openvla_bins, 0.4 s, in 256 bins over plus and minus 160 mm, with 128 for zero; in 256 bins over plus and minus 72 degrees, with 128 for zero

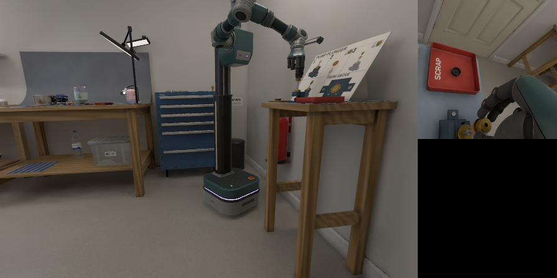R 442 -312 939, 3 98 20, -40 20 -89, 19, tips 15 31 124, 24 63 125, 6 67 126, -10 41 66, -22 39 60. Base. Camera 884, -2 -98 -20

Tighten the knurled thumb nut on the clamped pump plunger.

128 128 128 129 145 131 32 128 132 128 127 128 128 128 128 128 128 128 128 128 128 128 128 128 128
